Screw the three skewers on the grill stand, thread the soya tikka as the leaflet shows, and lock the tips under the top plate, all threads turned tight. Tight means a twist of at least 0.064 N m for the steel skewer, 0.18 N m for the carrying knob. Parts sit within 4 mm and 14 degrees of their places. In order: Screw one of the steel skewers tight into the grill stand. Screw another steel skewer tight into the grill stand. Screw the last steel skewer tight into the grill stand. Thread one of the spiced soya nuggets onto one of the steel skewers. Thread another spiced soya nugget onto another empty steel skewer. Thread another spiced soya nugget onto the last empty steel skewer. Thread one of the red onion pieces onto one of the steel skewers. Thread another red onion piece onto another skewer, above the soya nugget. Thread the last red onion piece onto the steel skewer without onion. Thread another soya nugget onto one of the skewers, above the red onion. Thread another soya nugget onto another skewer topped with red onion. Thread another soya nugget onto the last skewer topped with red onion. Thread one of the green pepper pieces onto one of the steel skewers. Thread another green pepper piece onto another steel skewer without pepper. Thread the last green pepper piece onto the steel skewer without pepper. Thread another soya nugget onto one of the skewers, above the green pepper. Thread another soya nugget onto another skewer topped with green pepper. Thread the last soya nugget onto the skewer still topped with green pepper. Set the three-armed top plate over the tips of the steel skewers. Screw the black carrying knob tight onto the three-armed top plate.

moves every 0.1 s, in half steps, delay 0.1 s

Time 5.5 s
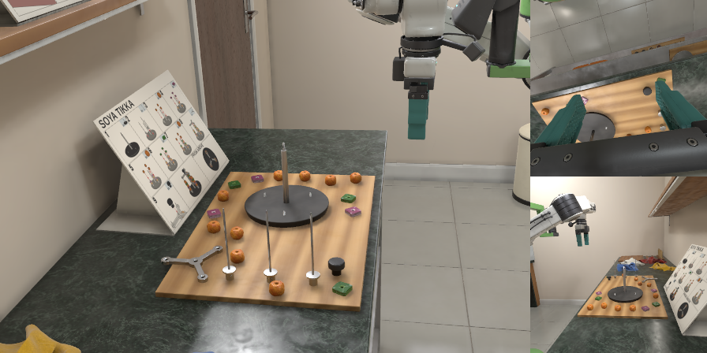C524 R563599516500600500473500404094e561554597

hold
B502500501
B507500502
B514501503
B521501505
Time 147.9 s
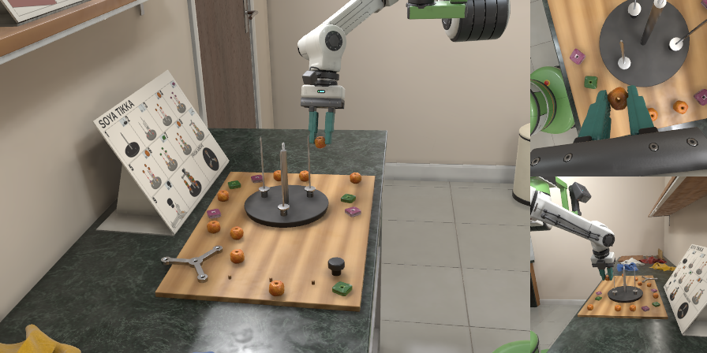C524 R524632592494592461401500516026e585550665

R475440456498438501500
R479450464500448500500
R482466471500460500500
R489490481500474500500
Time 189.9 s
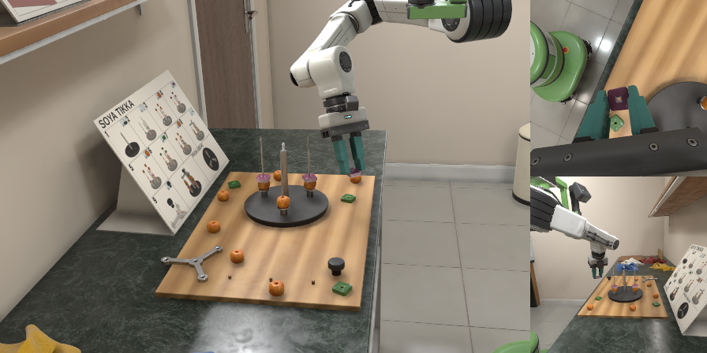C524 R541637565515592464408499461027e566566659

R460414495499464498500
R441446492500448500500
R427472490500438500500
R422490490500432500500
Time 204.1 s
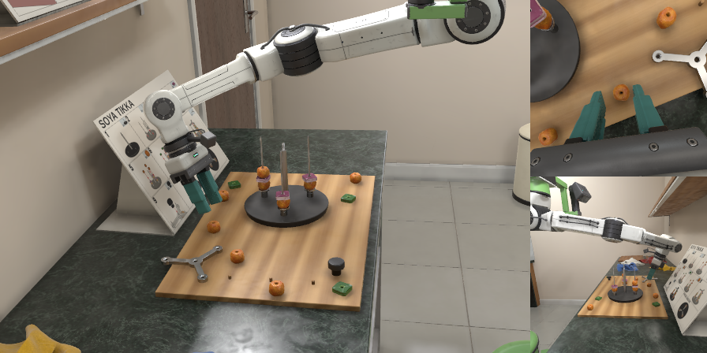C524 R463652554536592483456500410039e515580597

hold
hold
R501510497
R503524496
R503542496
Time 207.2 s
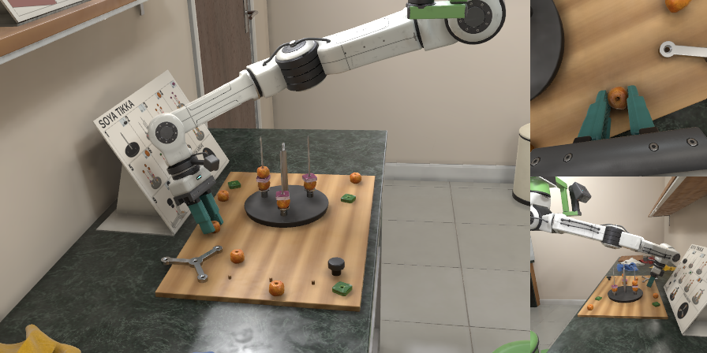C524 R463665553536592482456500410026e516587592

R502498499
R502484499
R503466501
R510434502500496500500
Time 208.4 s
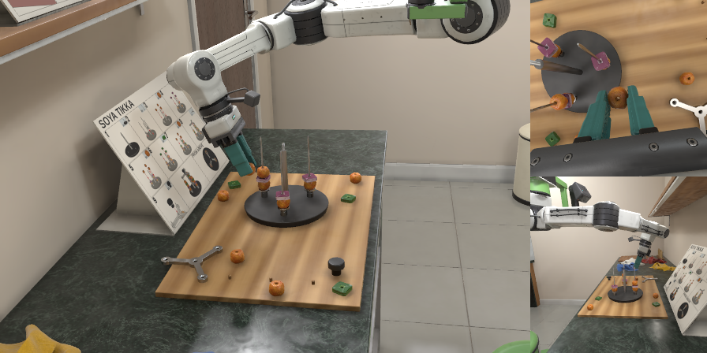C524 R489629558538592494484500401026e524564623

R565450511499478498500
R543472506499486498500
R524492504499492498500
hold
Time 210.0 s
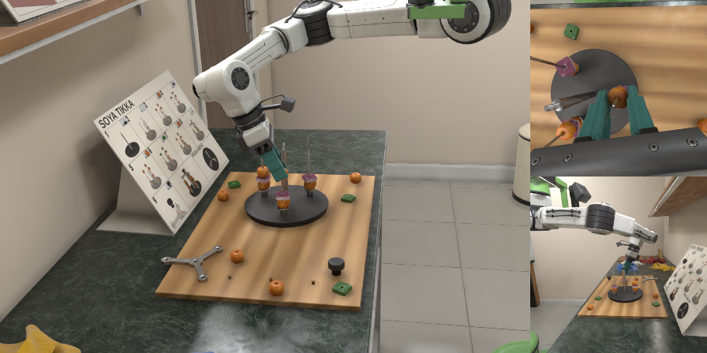C524 R502643561541591500499500400026e527574625

R500522500
hold
R500500500
hold
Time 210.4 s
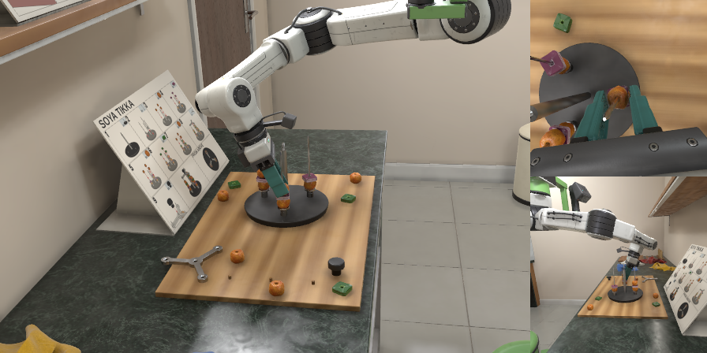C524 R502648560540592500499501400039e527575625

hold
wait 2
R500480500
R500458500
R500422500
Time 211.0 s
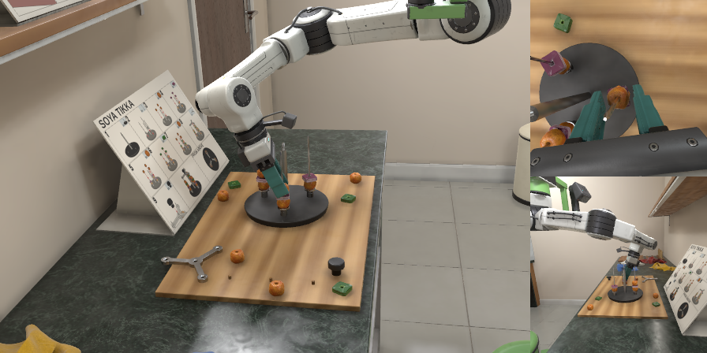C524 R502645561540592500499500400039e527573625

R503394501500502500500
R511382510498506501500
R524392522499510498500
R545426543499520498500
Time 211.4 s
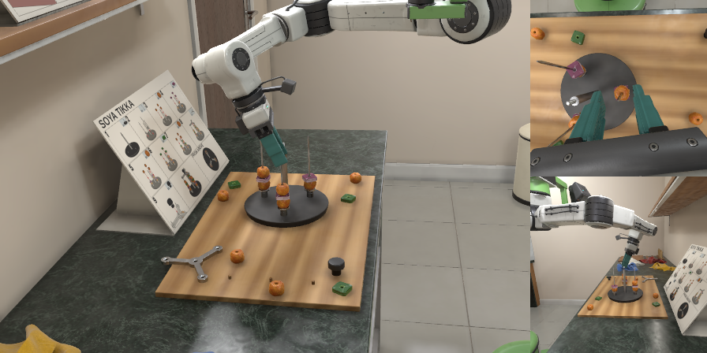C524 R503624562539592498496500400039e530561631

R564466561499530498500
R578500576499538498500
R582522581500542500500
R586530583500542500500
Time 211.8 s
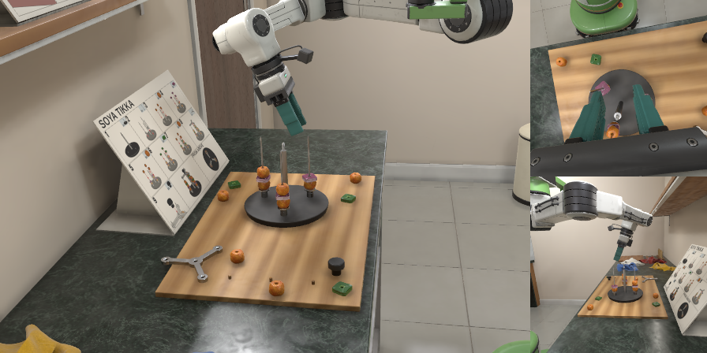C524 R517618575538592489473500404039e549560649

R586530583499540498500
R585532582499540498500
R582536581502542499500
R578552576502538499500
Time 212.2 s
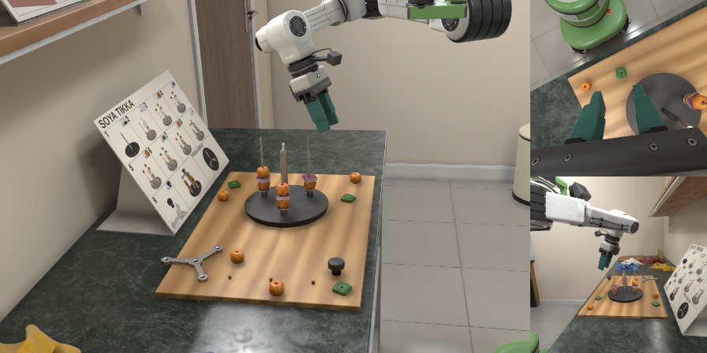C524 R535625593533592478446499416039e579565664

R569572567499532498500
R548594546499522498500
R528604527500514500500
R511586510
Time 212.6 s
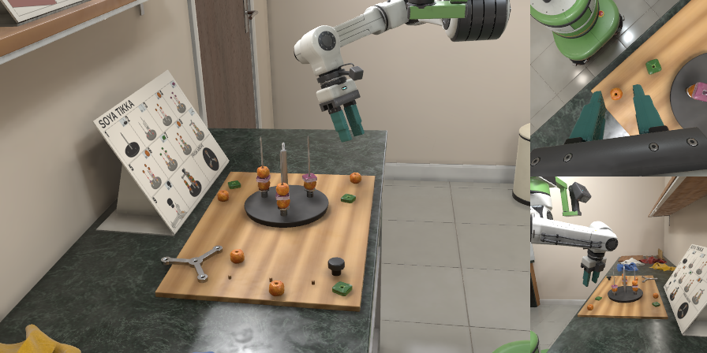C524 R547642605528591471429500429039e600575666

R503556505
R498526501
R500508500
hold
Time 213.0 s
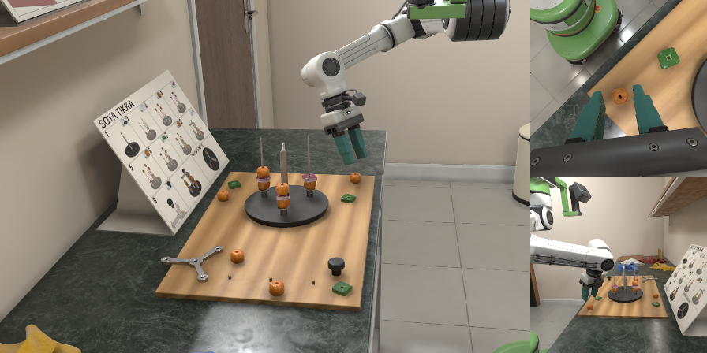C524 R548652606528592471428500430039e600579665

hold
hold
R499510503
R498524505
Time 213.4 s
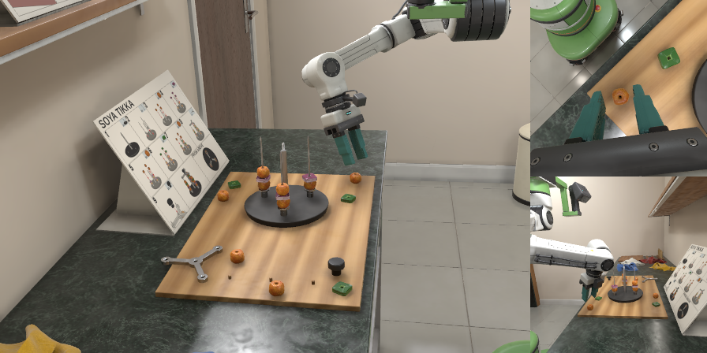C524 R548653606528592471428500430039e600579665

R497542504
R499552503
R499546503e497532495
R500532500
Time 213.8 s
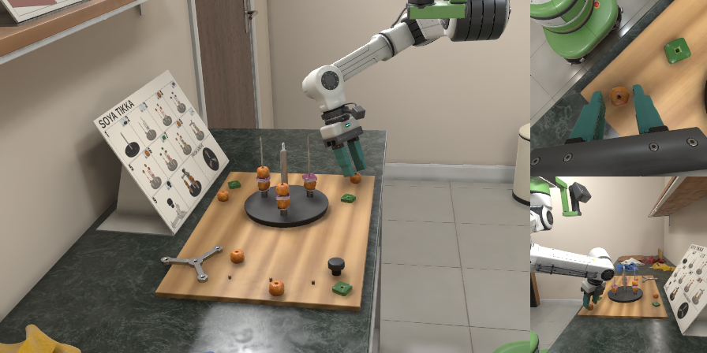C524 R548662607528592471428500430039e599584664

R500516500
hold
hold
R500500500502500499497
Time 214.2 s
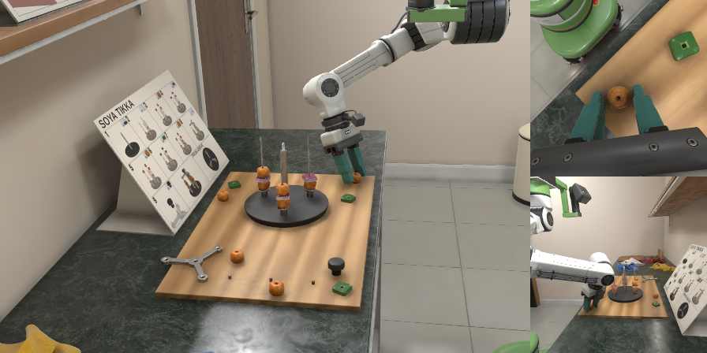C524 R548665607528592471428500430039e599586664

hold
R499498498500500500500
R500498500500500500497
hold
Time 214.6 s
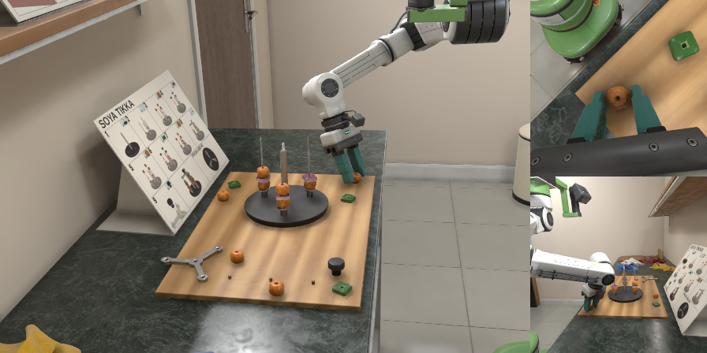C524 R548665607528592472428500430033e599586664

R500500500500500500497
hold
R500500500500500500497
hold
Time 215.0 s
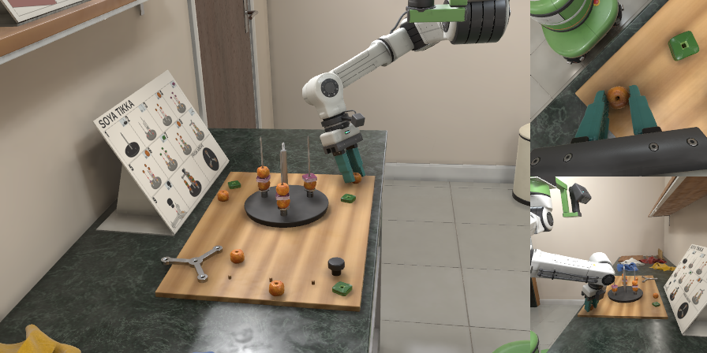C524 R547665607528592472428500430028e599586664

R502500499500500500497
hold
R500500500500500500497
R500500500500500500497
R500500500500500500497
R500500500500500500497
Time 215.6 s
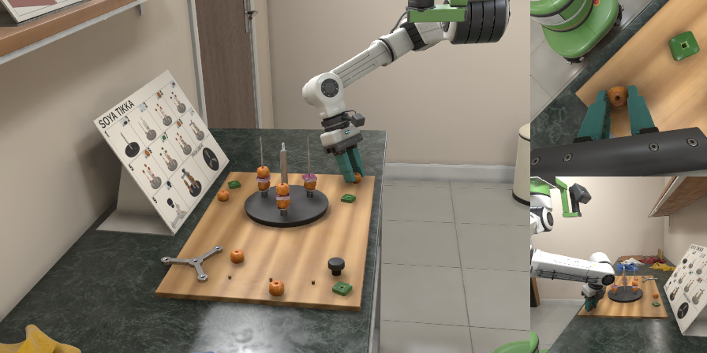C524 R548665607528592472428500430026e599586664

hold
R500500500500500500497
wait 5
R500484500
R499464498
R492432493500504500500
R482408484500508500500
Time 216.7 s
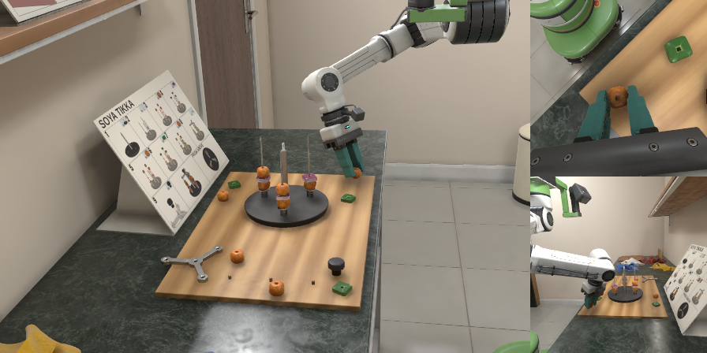C524 R547657606528592471428500431026e599582665

R462400467500516500500
R442406452500524500500
R431414442500530500500
R427420439498530501500
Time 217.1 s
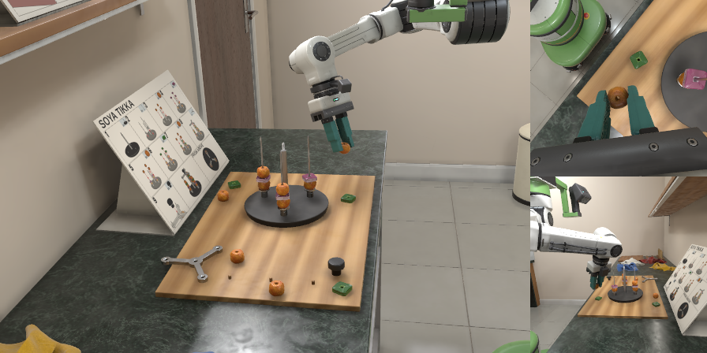C524 R536637598523592468418501443026e589573665

R427422439498530501500
R431424442500530500500
R441438450500526500500
R454456460498520501500
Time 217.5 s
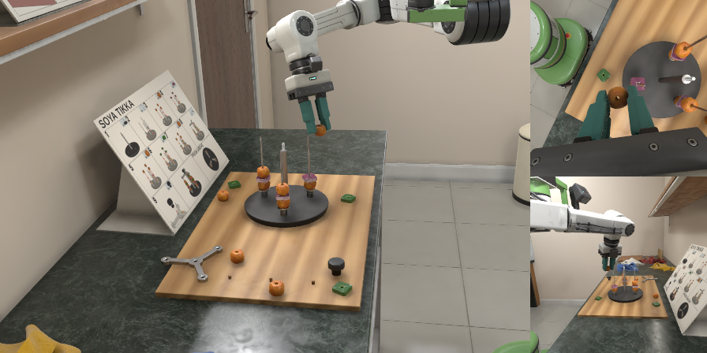C524 R522622586516592464408500461026e574566662

R473484475498512501500
R486508489500506500500
hold
hold
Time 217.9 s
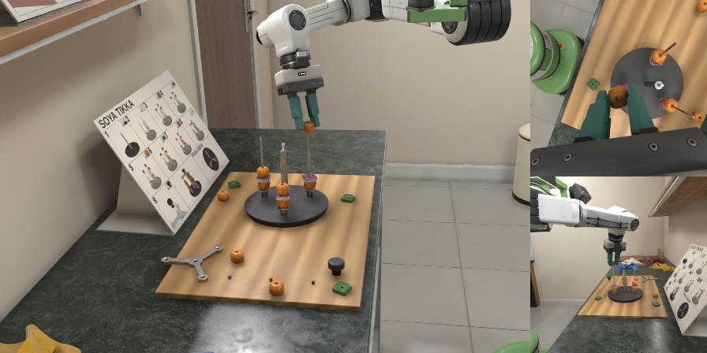C524 R518621582513592463406501467026e570565661

R500500500
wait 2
R502508499
R500518500
R500524500
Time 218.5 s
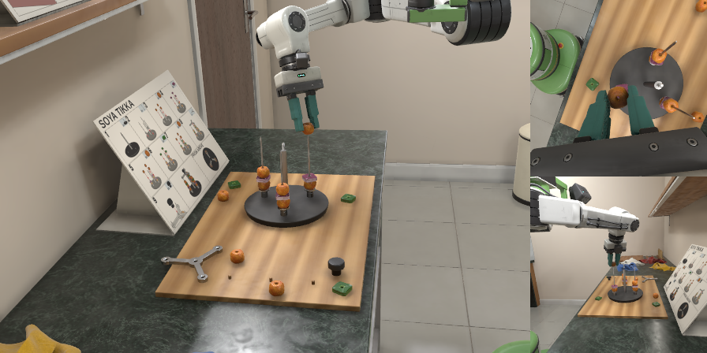C524 R518622582513592463406500467026e570566661

R500528500
R500542500
R500560500
R500578500
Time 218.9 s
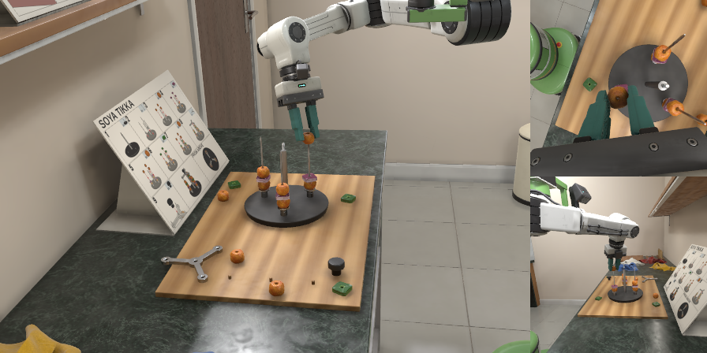C524 R518630582513592462406500467026e570572660

R500584500
R500568500
R500544500501500502513
R502522499
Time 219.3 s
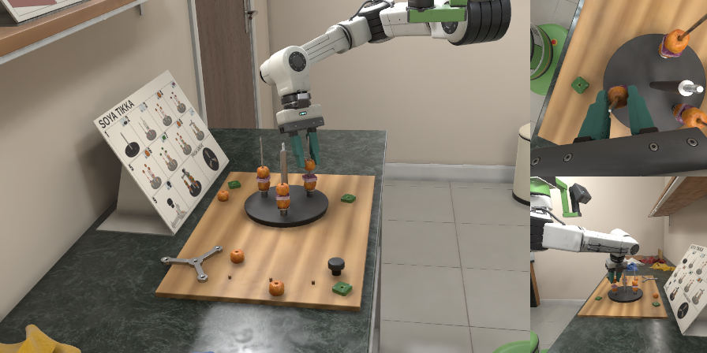C524 R518645582514592462406500467026e570579659

hold
R500500500
hold
hold
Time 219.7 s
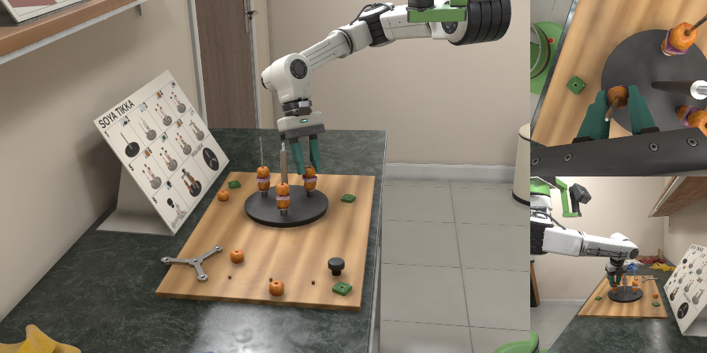C524 R518647582513592463406500467037e571580659

hold
hold
R501484502
R499466503
R496434511
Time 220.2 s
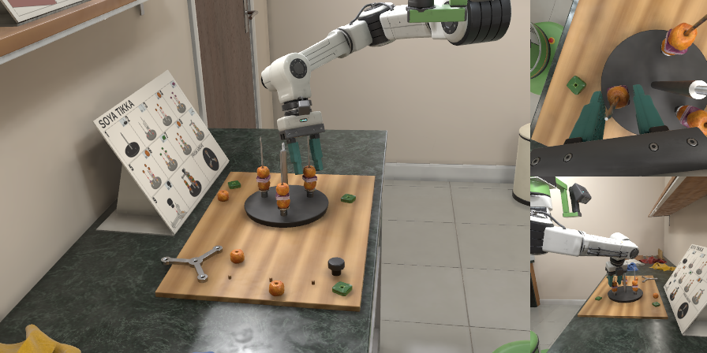C524 R518645582513592463406500467039e571578659

R495408518
R496394524499504498500
R500398520499510498500
R513424514500520500500
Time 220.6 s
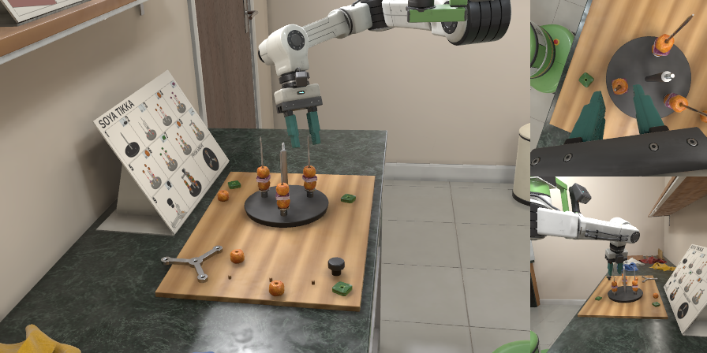C524 R517626586512592462405500469039e573567662

R527460505500532500500
R539502495498546501500
R550534488498556501500
R556552483500560500500e575526513
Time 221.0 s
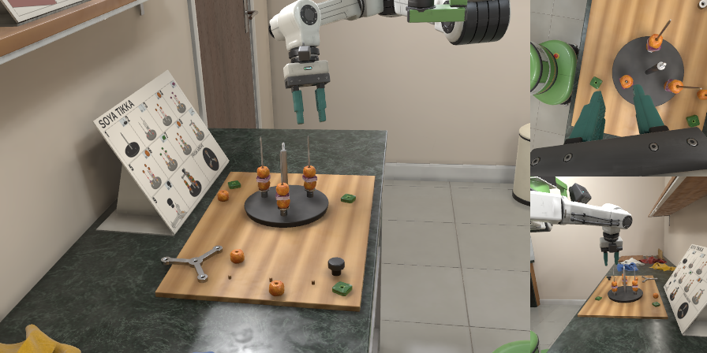C524 R523621587501592460400499495039e586565665

R558558482499560498500e568526508
R555566481499558498500e560532505
R552574484500554500500
R539586488500540500500
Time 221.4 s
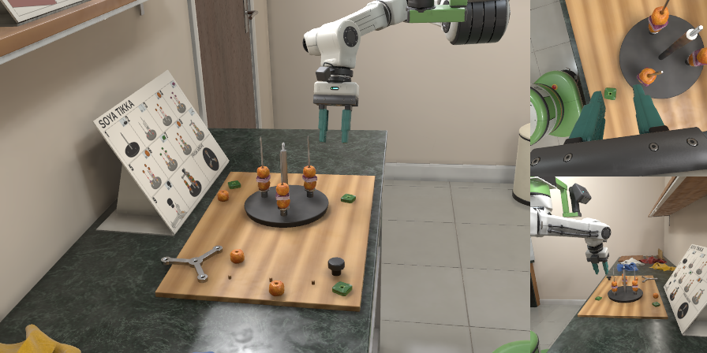C524 R535634583485592463407500537039e599572666

R525590493500526500500
R514572496500514500500
R505546497
R502522499
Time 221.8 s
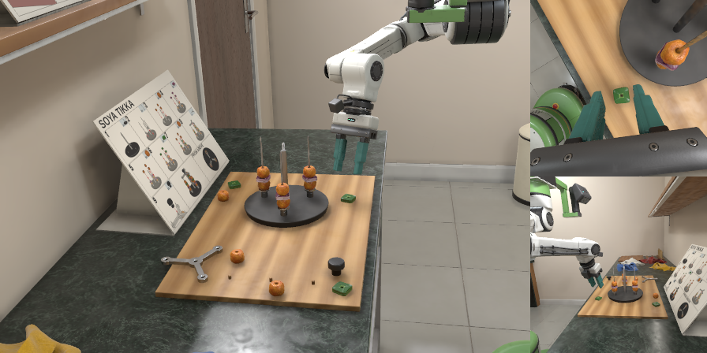C524 R540651581478591466415500553039e603582665

hold
hold
hold
hold
R499510503500502500500
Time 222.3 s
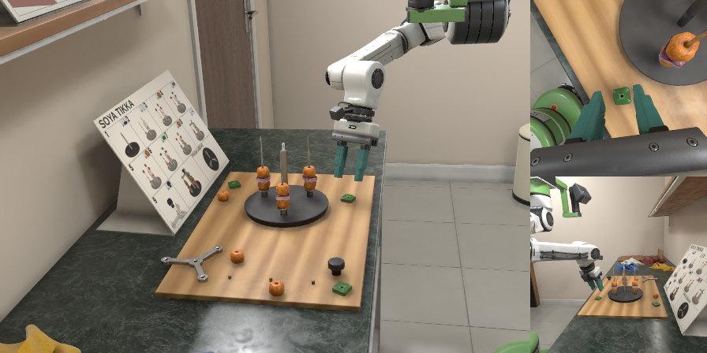C524 R540652581479592466415500553039e603583664

R499524503500504500500
R499540503500504500500
R501550502
R500546500
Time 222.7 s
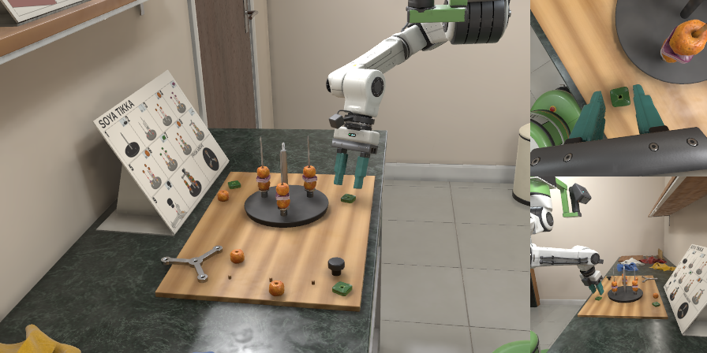C524 R540660582478592466416500555039e604587663

R500532500
R500516500
hold
hold
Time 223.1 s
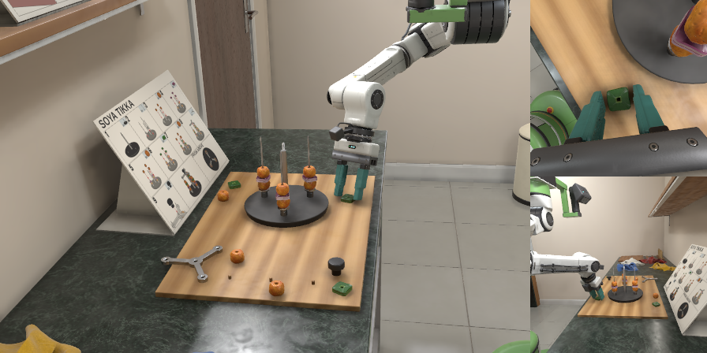C524 R540665582478592466416500555039e604590663

R502500499500500500497
R500500500
hold
R500498500
hold
R500498500500502500497
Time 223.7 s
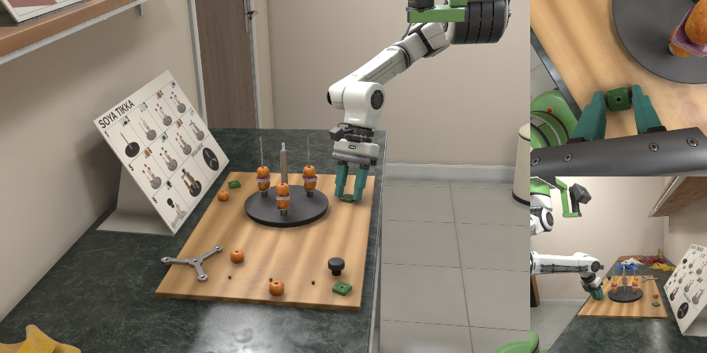C524 R540665582478592466416500555036e604590663

R500500500
R500500500500500500497
hold
R500500500500500500497
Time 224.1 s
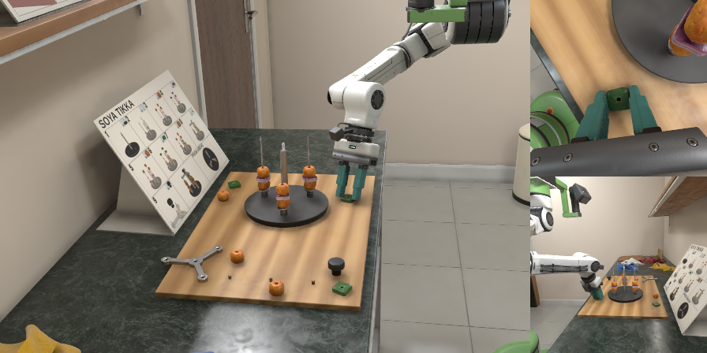C524 R540665582478592467416500555030e604590662

hold
R500500500500500500497
hold
R500500500500500500497
R500500500500500500497
R500500500500500500497
R500500500500500500497
hold
R500500500500500500497
hold
R500492500
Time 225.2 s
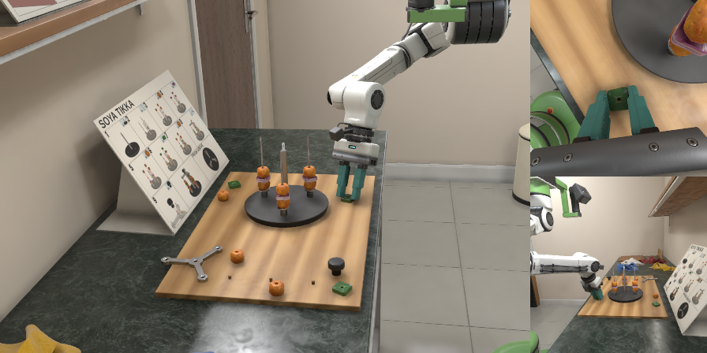C524 R540665582478592466416500555027e604590663

R500476500
R500450500
R499420503502498499500e493454512
R493402512502490499500e490432516
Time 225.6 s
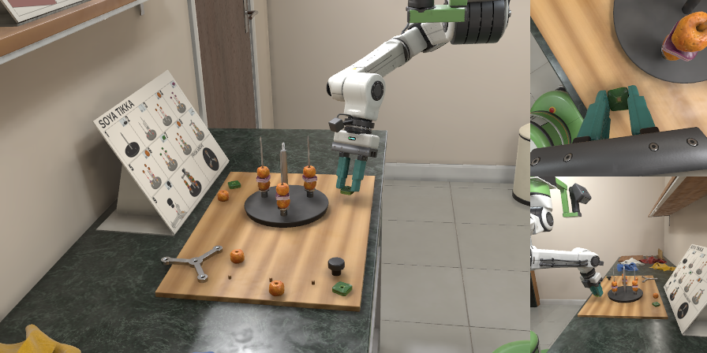C524 R539655582478592467416500555027e604584664

R484398527500478500500e493416514
R470410540500466500500e495418513
R459426550500454500500e487444506
R453438540497444499500e462464500
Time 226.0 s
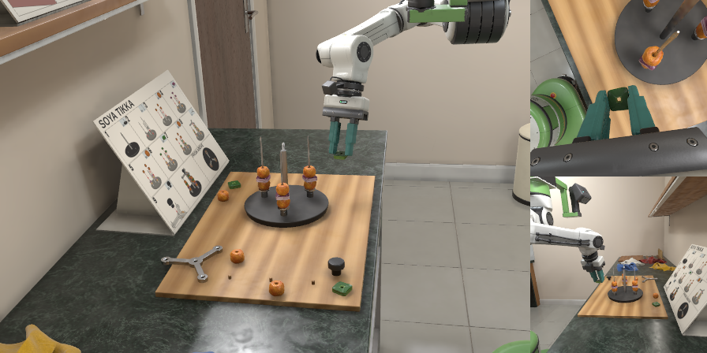C524 R534636590486592463406500534027e602568667

R449440518497438499500
R449442491500436500500
R451446466500438500500
R457452456500448500500
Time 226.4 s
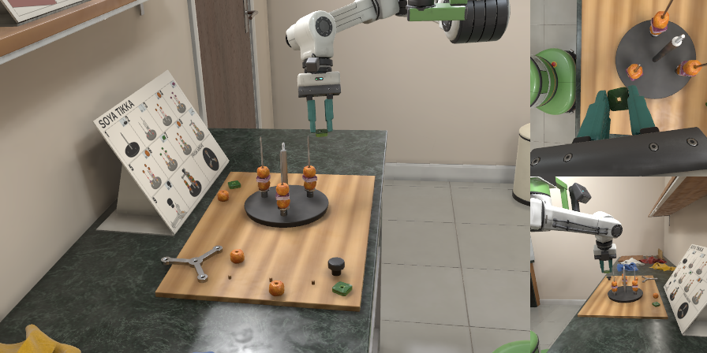C524 R525625590502592460400500495027e590564666

R465464454500460500500
R479484466501472502500
R488508479500486500500
R497516493500494500500
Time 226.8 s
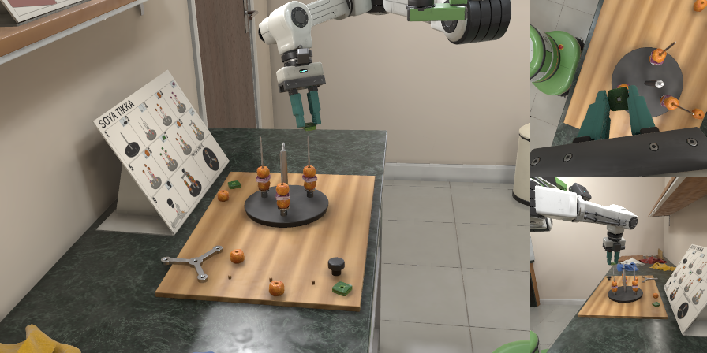C524 R518620582513592463405500468027e570562661

R499510498
hold
hold
R500510500
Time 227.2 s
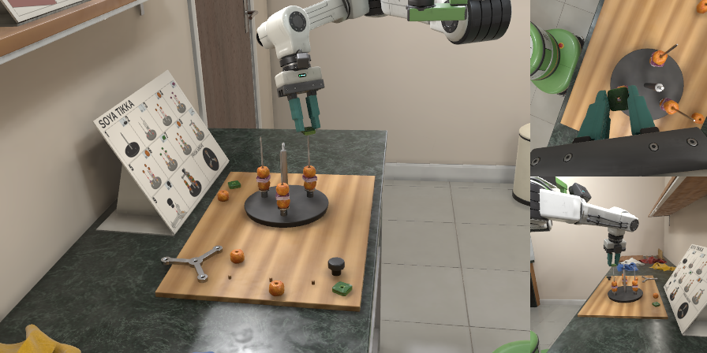C524 R518621581513592463406500467027e569562661

R498520501498500501500
R498528501
R501534502
R500556500
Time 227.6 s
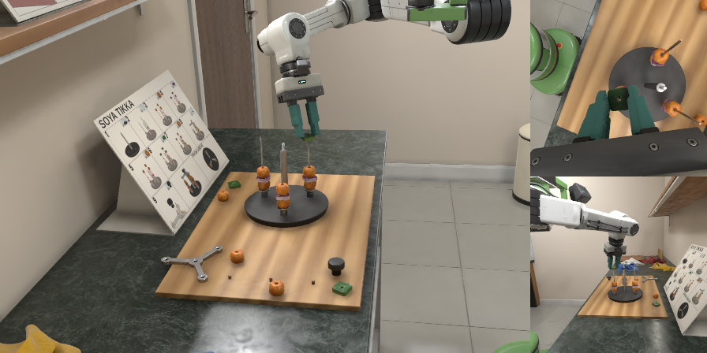C524 R518627582513592462406500467027e570566661

R500576500
R502572499
R500552500500502500512
R500526500
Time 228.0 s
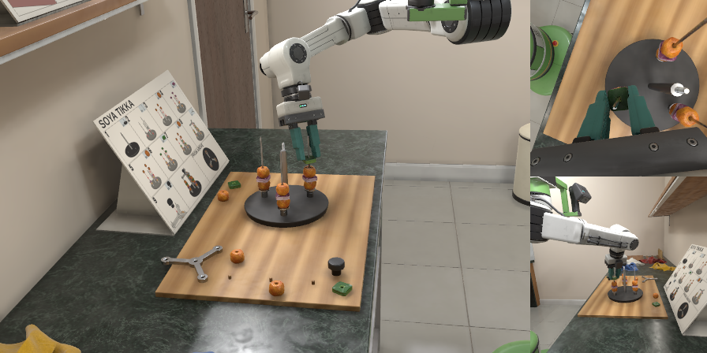C524 R518641581513591462406500467027e570574660

R500508500
R500500500
hold
hold
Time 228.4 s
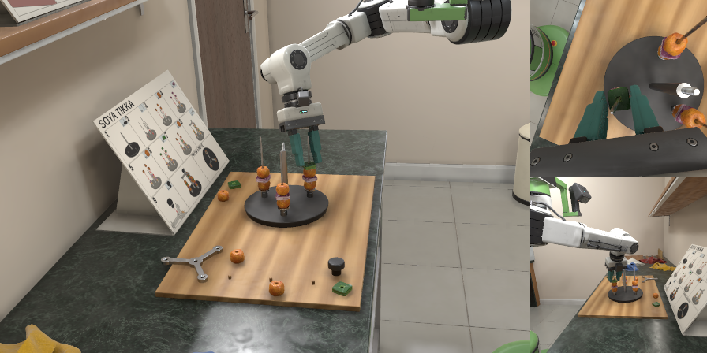C524 R518642582513592462405500468039e570575660

hold
hold
R499486507
R494474516
R479478536
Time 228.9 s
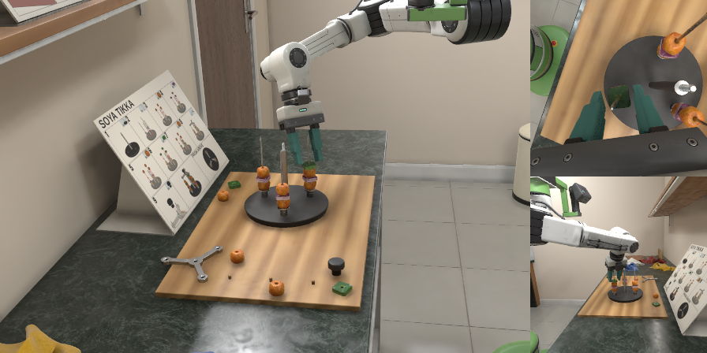C524 R517639583513592462405500468039e570573660

R459492554
R429512560500502500500
R401530558500504500500
R385540556500504500500
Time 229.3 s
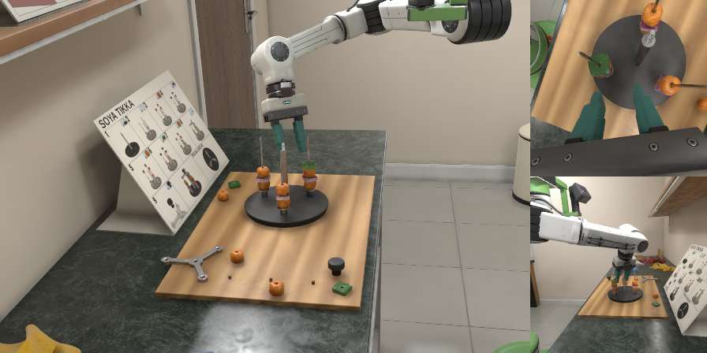C524 R503641595513591462405500469039e566574658

R381542558501504502500
R385542556503504501500
R394538552503506501500
R419528538
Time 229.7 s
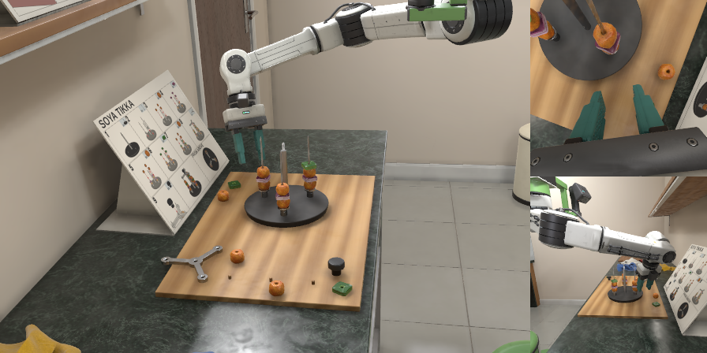C524 R479650606512591461404501472039e551580649

R448518526
R475510512
hold
hold
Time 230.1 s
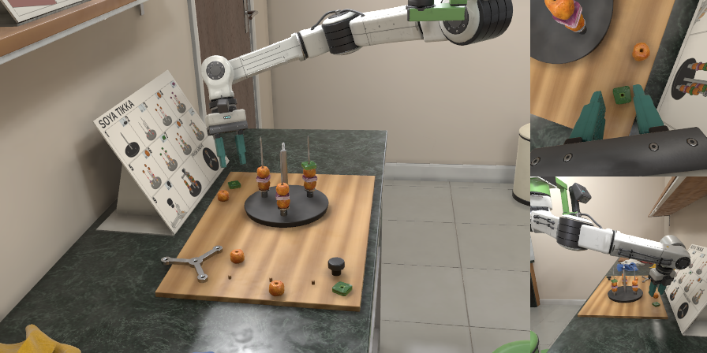C524 R472652610511592462404500473039e546581644

hold
hold
R500510500
R499524498
R499542498
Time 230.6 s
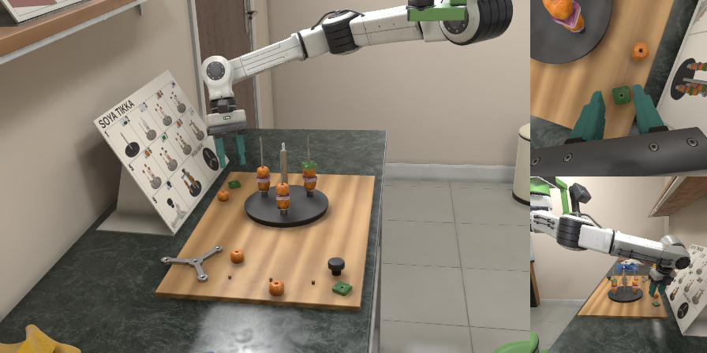C524 R472654610511592462404500473039e546582644

R500552500
R502548499
R500534500
R500516500
